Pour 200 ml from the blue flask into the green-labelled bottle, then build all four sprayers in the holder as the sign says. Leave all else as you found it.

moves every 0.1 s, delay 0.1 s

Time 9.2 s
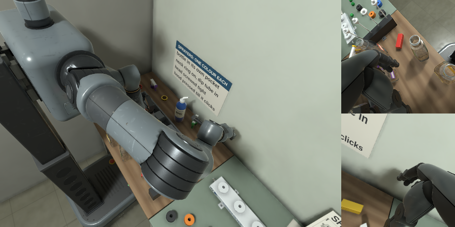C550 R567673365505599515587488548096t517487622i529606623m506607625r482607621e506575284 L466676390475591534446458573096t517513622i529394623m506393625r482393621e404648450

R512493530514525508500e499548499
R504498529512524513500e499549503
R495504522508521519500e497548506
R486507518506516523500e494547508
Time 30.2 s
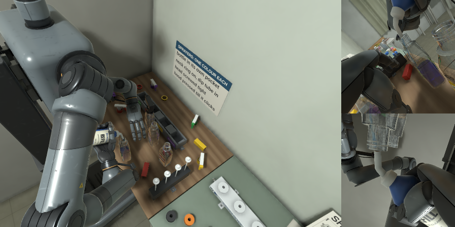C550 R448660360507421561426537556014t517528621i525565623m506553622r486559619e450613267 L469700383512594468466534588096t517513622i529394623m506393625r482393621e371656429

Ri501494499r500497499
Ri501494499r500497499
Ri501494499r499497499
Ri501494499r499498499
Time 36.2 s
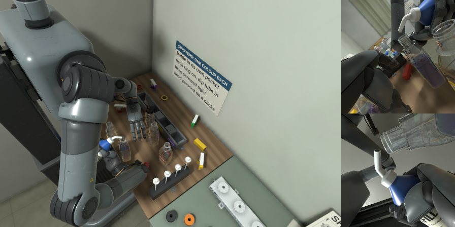C550 R436678350440420506459538583014t516528621i525565622m506553622r486559619e449634282 L469700383512594468466534588096t517513622i529394623m506393625r482393621e371656429

R500498500i501494499r499498499
R500489500500500499500i501494499r499497499
R501477500501501498500i501494499r499498499
R502463501502503496500i501494499r499499500
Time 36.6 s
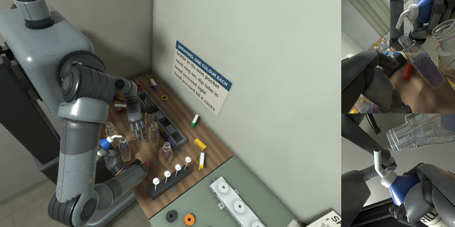C550 R436675350439421506459538583014t517528621i525565622m506553622r486559618e449633280 L469700383512594468466534588096t517513622i529394623m506393625r482393621e371656429

R504453502503504494500i501494499r499499500
R507448506504505493500i501494499r499499500
R512448510504506493500t502519495i501494499r499498500
R518452516504505493500i501494499r499498500
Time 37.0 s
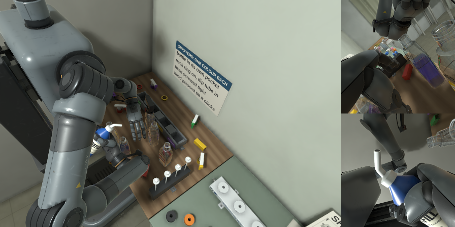C550 R438655352432427506468537587014t517528621i525565622m506553622r486559618e447621272 L469700383512594468466534588096t517513622i529394623m506393625r482393621e371656429

R523456522504505493500i501494499r499498499
R529464527505505493500i501494499r499498499
R534472531505506493500i501494499r499498499
R537481534504506493500i501494499r499499500
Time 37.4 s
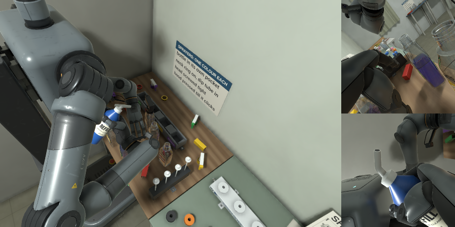C550 R448638362424435507479534592014t517528621i525565622m506553622r486558618e449615269 L469700383512594468466534588096t517513622i529394623m506393625r482393621e371656429

R539487537503506493500i501494499r499499500
R540493537503505493500i501494499r499499500
R541497538504505493500i501494499r499499500
R540500538503506493500i501494499r499499500
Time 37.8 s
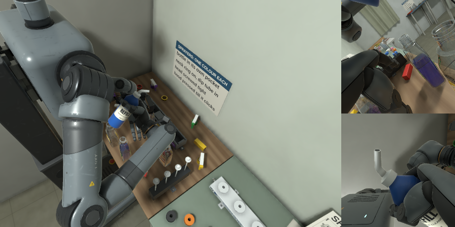C550 R464633377418444509490531595014t517528621i525565622m506553622r486559618e458626275 L469700383512594468466534588096t517513622i529394623m506393625r482393621e371656429

R540500538503506492500i501494499r499499500
R539500537503506492500i501494499r499499500
R539500538503506492500i501494499r499498500
R540500538503506492500i501494499r499498500
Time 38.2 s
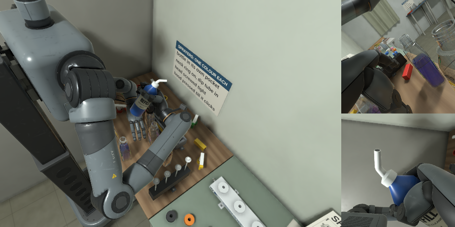C550 R481633393412454513501526597014t517528621i525565622m506553622r486559619e471637287 L469700383512594468466534588096t517513622i529394623m506393625r482393621e371656429

R540500538502506492500i501494499r499498499
R539502538502506492500i501494499r499498499
R539503538502506492500i501494499r499498499
R538509537502505492500i501494499r499499500
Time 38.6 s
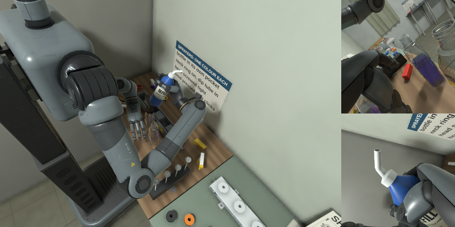C550 R498633410409464519512521597014t517528621i525565622m506553622r486558618e484643302 L469700383512594468466534588096t517513622i529394623m506393625r482393621e371656429

R537515536502505492500i501494499r499499500
R533524533502506491500i501494499r499499500
R530532529502506491500i501494499r499499500
R523540523502506491500i501494499r499499500
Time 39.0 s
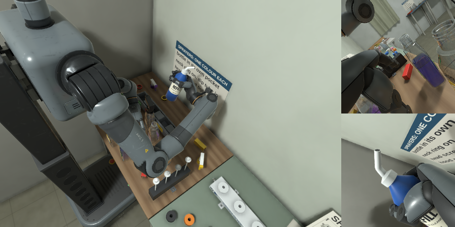C550 R514641424406474524521515597014t517528621i525565622m506553622r486559618e494645318 L470700383512594468466534588096t517513622i529394623m506393625r482393621e371656429

R518545518501506491500i501494499r499499500
R511549512501505491500i501494499r499499500
R506551507501505491500i501494499r499498500
R503553503501505491500i501494499r499498500
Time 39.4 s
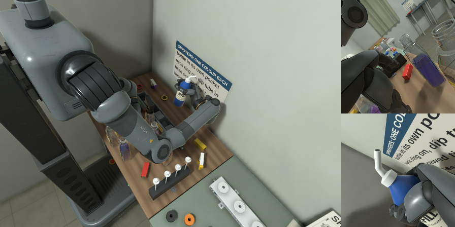C550 R521661432406486531530509595014t517528621i525565622m506553622r486559619e497646331 L469700383512594468466534588096t517513622i529394623m506393625r482393621e371656429

R501552500502505491500i501494499r499498499e499501516
R499551499502505491500t501518495i501494499r499498499e500500517
R499550499501505492500i501494499r499498499e502498521
R499541500500504494500i501494499r499499500
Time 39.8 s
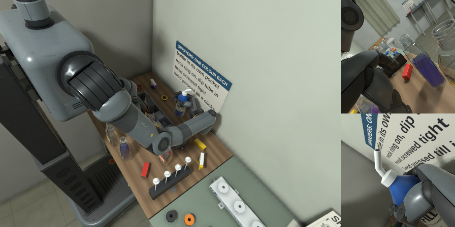C550 R522684432408496538538502592014t517528621i525565622m506553622r486558618e497647339 L469700383512594468466534588096t517513622i529394623m506393625r482393621e371657429

R499530500i501494499r499499500
R499518500i501494499r499499500
R500509500t500515497i501495499m500496498r499499500
R500503500t500506499i500498499m500499499
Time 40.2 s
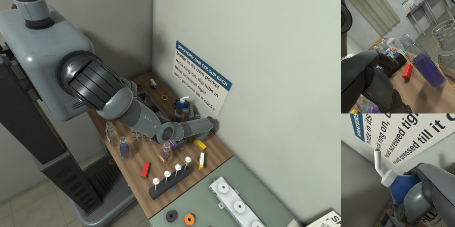C550 R522696432409499541541500591014t517528621i525565622m506553622r486559618e499644349 L469700383512594468466534588096t517513622i529394623m506393625r482393621e371657429

Rt500499500i500501500m500501500r500501500
Rm500501500
Rt500500499i500502500m500502500r500502500
R500500500t500500499i500502500m500502500r500503500
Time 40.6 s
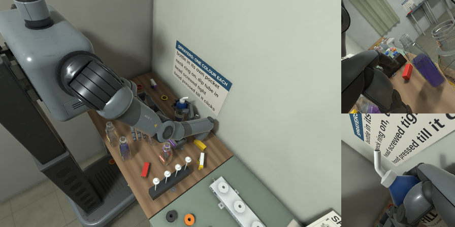C550 R522696432409500540540500591020t517524621i525566622m506554622r486560618e500643350 L469700383512594468466534588096t517513622i529394623m506393625r482393621e371657429

Rt500497500i500505501m500507501r499506501
Rt500489502i501515502m500515501r499514502
Rt500480502i502524501m500528501r498520502
Rt500479502i502524501m500527502r498517502
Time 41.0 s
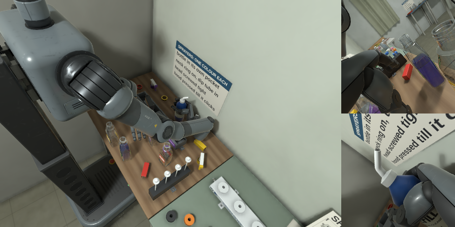C550 R522696432409500540540500591038t517517622i526578624m506566623r485571620e500644350 L469700383512594468466534588096t517513622i529394623m506393625r482393621e371657429

Rt500488501i501512501m500519501r499515500
Rt500498500i500501500r499509500
Ri500495500
Ri500496500
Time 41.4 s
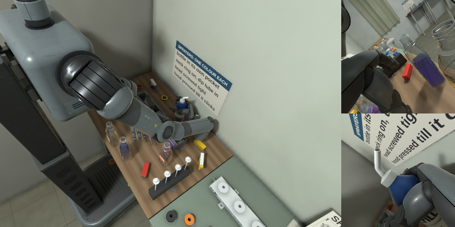C550 R522696432409500541541500591072t517503624i528593625m506590625r484589621e500644350 L469700383512594468466534588096t517513622i529394623m506393625r482393621e371657429

Ri500498500
hold
hold
R506494497501499500500t500496500i500504500m500504500r500505500
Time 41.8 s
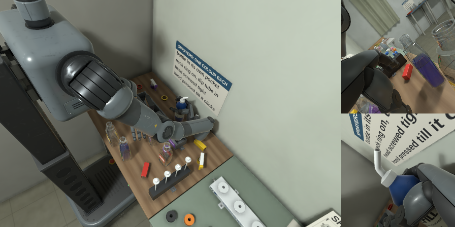C550 R522696432409500541541500591070t517504623i528590625m506590625r484590621e500644350 L469700383512594468466534588096t517513622i529394623m506393625r482393621e371657429

R513487495
R515479494
R513476494r500501500
R512474494
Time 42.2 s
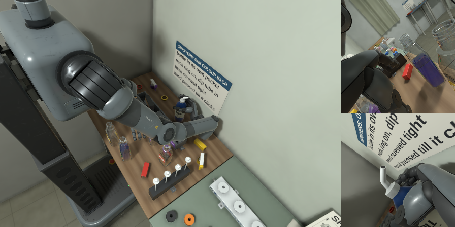C550 R527690430408500540540500592077t517500623i528594625m506594625r483594621e501643348 L470700383512594468466534588096t517513622i529394623m506393625r482393621e371657429

R512473495
R511472496
R510472496
R509472496e503498484
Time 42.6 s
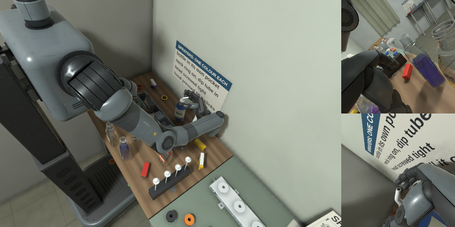C550 R532678428408500540540500592077t517500623i528594625m506594625r483594621e501644339 L469700383512594468466534588096t517513622i529394623m506393625r482393621e371657429

R509472496e504496485
R509472496
R508473496
R507476497
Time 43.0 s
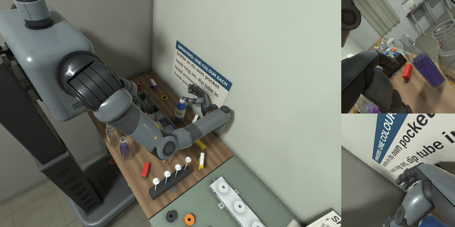C550 R535666426408500540540500592077t517500623i528594625m506594625r483594621e502643333 L469700383512594468466534588096t517513622i529394623m506393625r482393621e371657429

R506480498
R504488499
hold
hold
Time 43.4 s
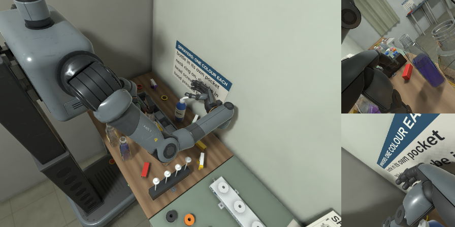C550 R537659425408500540540500592077t517500623i528594625m506594625r483594621e503642330 L469700383512594468466534588096t517513622i529394623m506393625r482393621e371657429

hold
L500489500t500495501i499505501m500506500r501506500
L500476500t500489502i499511501m500511500r501511500
L499464500t500489501i499511501m500512500r501512500
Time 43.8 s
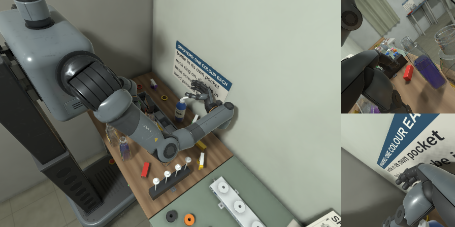C550 R538659425408499540540500592077t517500623i528594625m506594625r483594621e503642330 L470696383513594468466534588096t517510623i529398624m506397625r482397621e371657429

L499455500t500488500i499512500m500512500r501512500
L499451501t500489500i499512500m500512500r501512500e504500501
L499453501t500488500i499511500m500512500r501512500e507501500
L500462500t500486500i499511500m500512500r501512500e508501501
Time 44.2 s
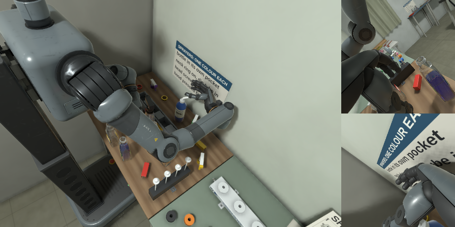C550 R537659425408499540540500592077t517500623i528594625m506594625r483594621e503642331 L469677383513594469466534588065t517495624i527414625m506413625r484413621e372656431

L500473500t500495500i500501500m500501500r500505500
L500486500t501484498i499508499m500503499r500504500
Lt500499500i500504500m500504500r500503500
Lt499499500m500505500
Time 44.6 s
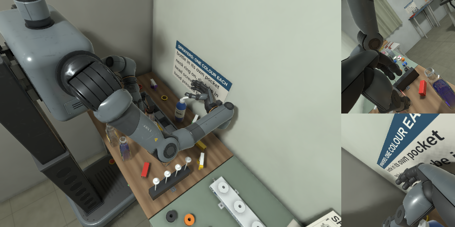C550 R537659425408499540540500592077t517500623i528594625m506594625r483594621e503642331 L469667383513594469466534588043t518480623i526423624m506419624r485421621e375656431

L500500500t499498500i500502500m500501500
Lt500501500i500500499m500501500
Lt500501500i500499500m500501500 B493500500
Li500499500 B481500500
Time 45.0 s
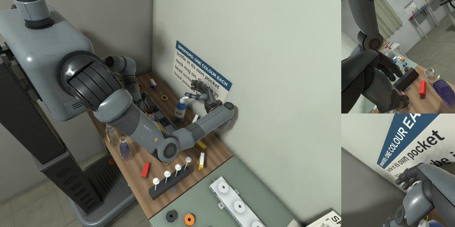C550 R537659425408499540540500592077t517500623i528594625m506594625r483594621e503642331 L469667383512594468466534588040t517481623i526425624m506423624r485423621e375657431

B467500500
B455500500
R495496496 B446500500
L497499497 B440500499
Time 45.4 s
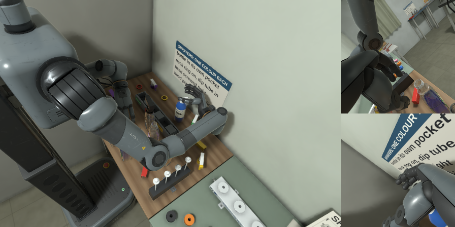C550 R526659415408499539539500592077t517500623i528594625m506594625r483594621e494642322 L458668373512594468466534588042t517482623i526424624m506424624r485423621e365657423

B437500499
B438500500
B443500500
B449500500
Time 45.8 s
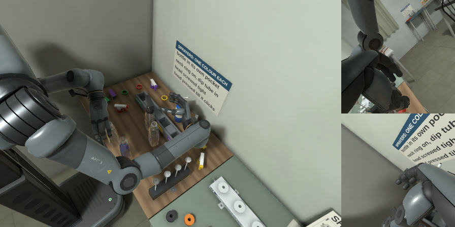C550 R506658397408499540540500592077t517500623i528594625m506594625r483594621e474642304 L438667354513594468466534588042t517482623i526424624m506424624r485423621e346657405

B458500500
B470500500
B485500500
B496500497
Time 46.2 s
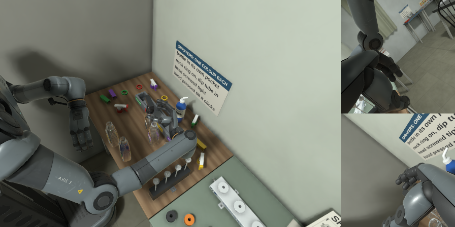C550 R493658385408500540540499592077t517500623i528594625m506594625r483594621e461642292 L425667343513594469466534588042t517482623i526424624m506424624r485423621e332657393

B501500489
B501500477
R500500498 B500500464
B500500452
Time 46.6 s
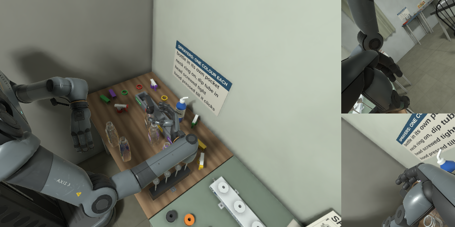C550 R497659381410499543543500590077t517500623i528594625m506594625r483594621e459642288 L427668342511594468470534589042t517482623i526424624m506424624r485423621e333657393

B500500443
R501500499500501500500 L501500499 B500500435
B500500429
L500500500 B500500424
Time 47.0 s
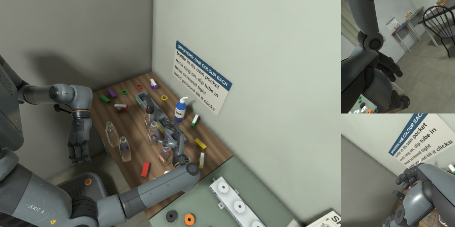C550 R504659356419499559559500581077t517500623i528594625m506594625r483594621e451642273 L428667330505594466486534593042t517482623i526424624m506424624r485423621e345657397

B500500422
B500500420
B500500421
R500500500 B500500426
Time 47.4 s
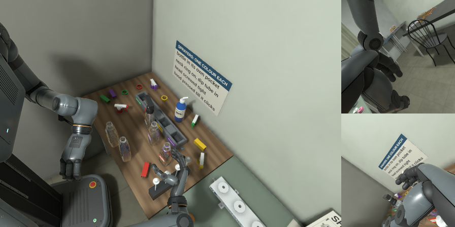C550 R507659322435499576576500565077t517500623i528594625m506594625r483594621e437642254 L427667314497594466508534594042t517482623i526424624m506424624r485423621e361657399

B500500431
B500500438
B500500448
B500500457
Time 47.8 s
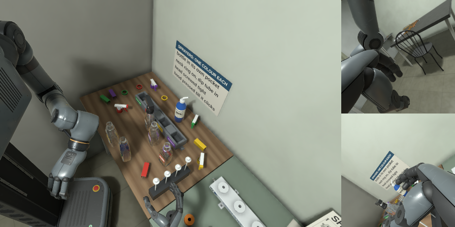C550 R504659294452499588588500548077t517500623i528594625m506594625r483594621e420642241 L424667302491594467526534590042t517482623i526424624m506424624r485423621e377657398

R500500502 B500500468
B500500481
B501500493
R501499502 L501500502 B508500499
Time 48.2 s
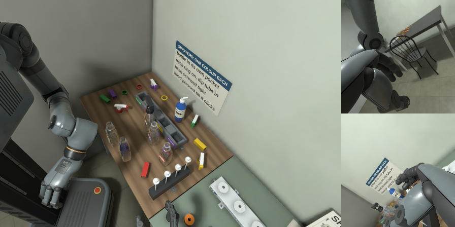C550 R500659282459499591591500541077t517500623i528594625m506594625r483594621e411642235 L421667297488594468534534588042t517482623i526424624m506424624r485423621e384657396

R501500502 B522500501
B537500501
B549500501
B556500501
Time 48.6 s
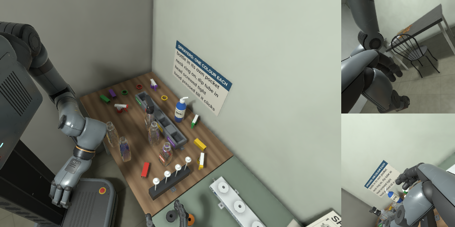C550 R511658283459500591591499541077t517500623i528594625m506594625r483594621e419642235 L432667297489594468534534588042t517482623i526424624m506424624r485423621e392656397

B557500501
B553500501
B544500500
L497499500 B530500500
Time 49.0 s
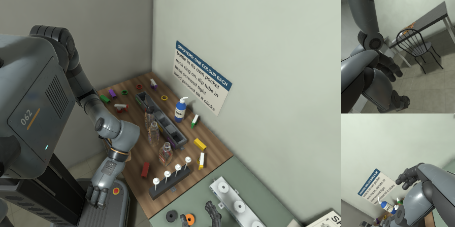C550 R536659283459499591591500541077t517500623i528594625m506594625r483594621e444642236 L457668298488594468533534588042t517482623i526424624m506424624r485423621e416657397

B514500500
B503500505
B499500516
B499500530
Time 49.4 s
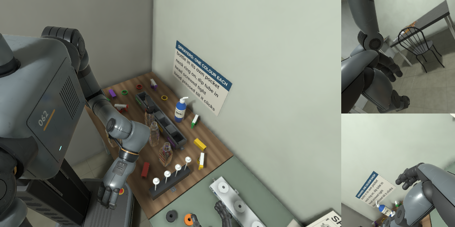C550 R542659284458499591591500542077t517500623i528594625m506594625r483594621e452642236 L463667298488594468533534588042t517482623i526424624m506424624r485423621e424657397

R502500502500499500500 B499500544
B500500555
B501500565
R498500502 L499500501500499500500 B501500571
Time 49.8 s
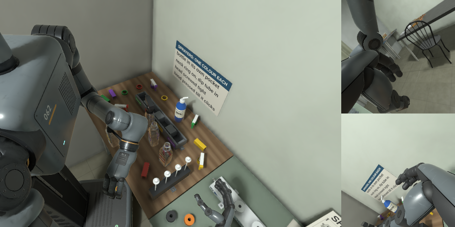C550 R546659304445499584584500555077t517500623i528594625m506594625r483594621e463642242 L466668306493594467520534592042t517482623i526424624m506424624r485423621e415657399

R498499502 B500500574
B499500576
B500500576
B500500573
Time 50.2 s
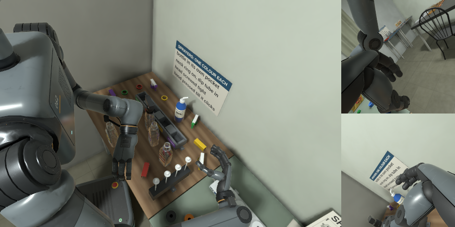C550 R547659336428499570570499572077t517500623i528594625m506594625r483594621e480642257 L468667321501594466499534594042t517482623i526424624m506424624r485423621e399656399

B500500567
B500500558
R499499499 B500500548
R500500498 B500500537
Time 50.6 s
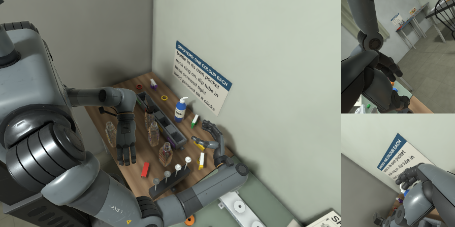C550 R543659364416499554554499584077t517500623i528594625m506594625r483594621e492642274 L468667333507594467481534592042t517482623i526424624m506424624r485423621e384656397

B500500524
R501500498
L501500499500501500500
hold
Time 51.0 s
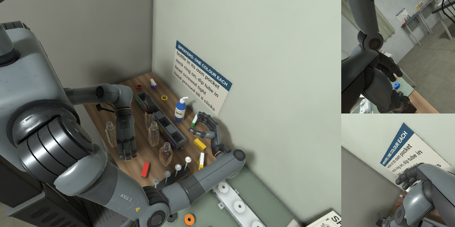C550 R540659372413499549549499587077t517500623i528594625m506594625r483594621e496642281 L468668337509594467475534591042t517482623i526424624m506424624r485423621e379656395

hold
hold
hold
L507499504502497500500
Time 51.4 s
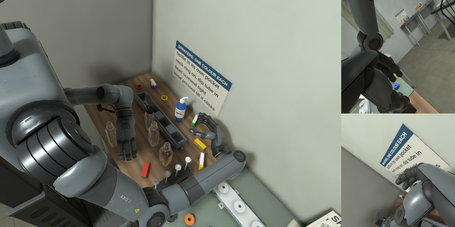C550 R541659371413499550550499587077t517500623i528594625m506594625r483594621e496642281 L468668337509594467476534591042t517482623i526424624m506424624r485423621e380657395

L516498507504493501500
L525498511505489502500
L531497515506487503500
L535497517508485503500e527498509
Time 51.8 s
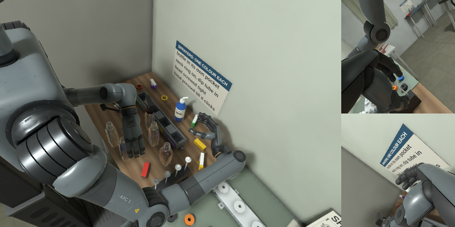C550 R540659371413499550550499587077t517500623i528594625m506594625r483594621e496642281 L476667340510596474465528589042t517482623i526424624m506424624r485423621e384657395

L536496517508484504500e530495514
L536497517507484504500e532492519
L536498517507484504500e534488524
L536500517507485505500e534487521
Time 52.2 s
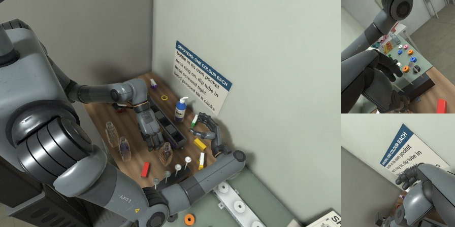C550 R540659371413499550550499587077t517500623i528594625m506594625r483594621e496642281 L491666348508599487443515581042t517482623i526424624m506424624r485424621e397655401

L536501517507485505500e533486517
L534507516506485505500e530484517
L529514514505486505500e525484517
L517519509504490503500e512491510
